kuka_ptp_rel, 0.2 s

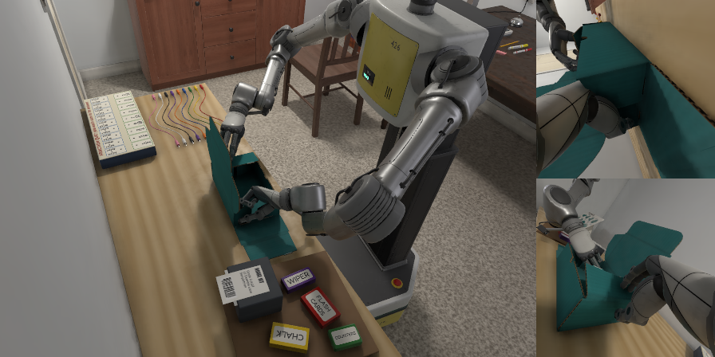R joints 16 57 -52 119 31 -10 14, 532 -141 83, 33 45 -83, 47 68 56, 43, tips 14 20 134, 25 79 136, 6 81 136, -11 44 71. L joints 66 43 -123 104 -44 -56 64, 569 80 26, 86 10 -49, -11 99 1, 0, tips 17 -42 133, 26 -57 134, 6 -54 133, -11 -46 60. Torso joints 757. Base. Camera 779 805 911, -27 -67 -69, -94 35 3

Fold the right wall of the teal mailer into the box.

R: PTP_REL {A1 13.22, A2 4.82, A3 -13.40, A4 -0.85, A5 7.38, A6 2.23, A7 -1.72}
R: GRIP(48.1)
R: SET_index({index_x 1.2, index_y 2.7, index_z 0.3})
L: PTP_REL {A1 0.00, A2 -0.08, A3 0.02, A4 0.10, A5 0.15, A6 -0.12, A7 -0.22}
SET_base({forward -0.1, left 0.2, turn_left 0.06})
